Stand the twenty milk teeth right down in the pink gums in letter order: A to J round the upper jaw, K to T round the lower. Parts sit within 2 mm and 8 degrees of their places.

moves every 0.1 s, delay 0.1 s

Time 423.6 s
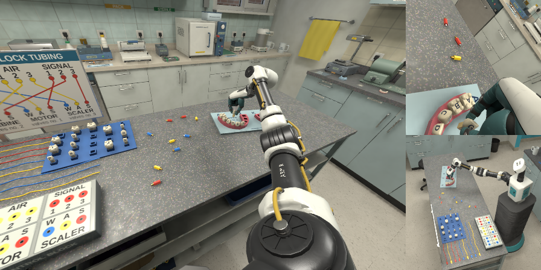C539 R544601429505600507417500556003t517533625i517557626m507545563r490543556l478542551e558573337 E454535

hold
hold
hold
hold
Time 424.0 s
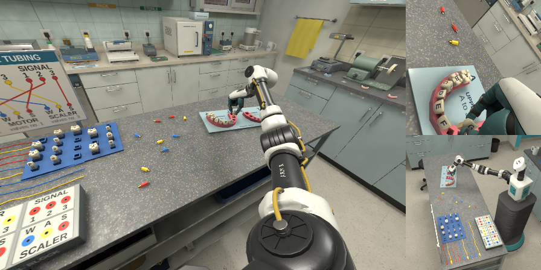C539 R544601429505600507417500556003t517533625i517557626m507545563r490543556l478542551e559573337 E454535

hold
hold
hold
hold
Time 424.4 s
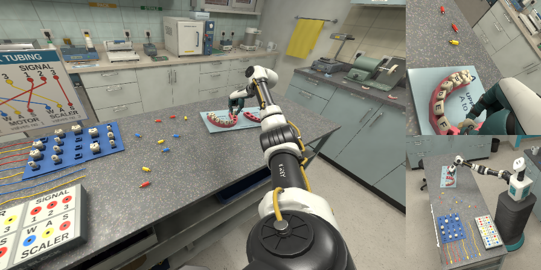C539 R545602429505600507417500556003t517533625i517557626m507545563r490543556l478542551e559573337 E454535

R502503497t501517494
R505507498500501500500
R504509498
R501509497
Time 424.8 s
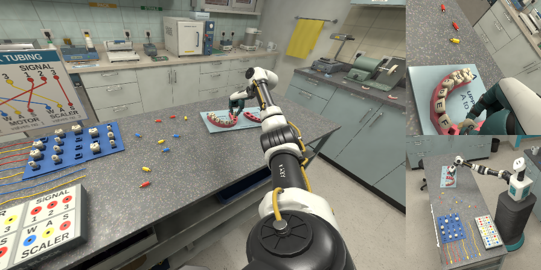C539 R546603429505600507417500556003t517533624i517557626m507545563r490543556l478542551e560573336 E454535

R500507497
R500504497
hold
hold
